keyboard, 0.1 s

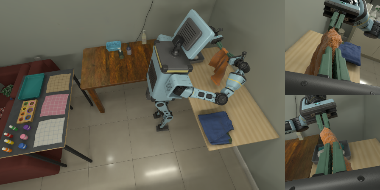R 729 931 1029, -20 17 96, 98 -2 20, 4. L 693 933 1119, 34 26 -90, -93 -1 -36, 4. Base. Camera 2207, -3 83 55, 100 4 0

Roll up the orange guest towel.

R> d5 f1 w1 x4 L> d2 i1 q2 x4
